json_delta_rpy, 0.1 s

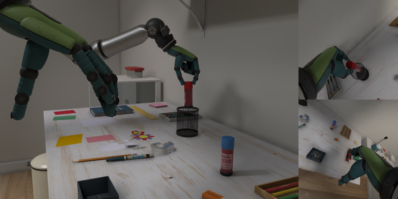R 533 -254 229, 1 0 -100, 91 42 1, 96, tips 15 -12 123, 21 106 124, 4 106 125, -13 107 122, -28 104 102. L 666 390 199, 8 -9 -99, -95 -29 -5, 13, tips 15 -28 124, 15 -67 125, 7 -45 63, -10 -43 56, -22 -41 51. Camera 716 -584 306, -19 97 -18, 98 19 0

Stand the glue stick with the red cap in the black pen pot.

{"left": {"position": {"x": 0.1, "y": -0.6, "z": -13.7}, "grip": 0.00, "thumb": {"thumb_x": -0.3, "thumb_y": 1.1, "thumb_z": 0.5}, "index": {"index_x": 0.1, "index_y": -1.0, "index_z": 0.0}}}
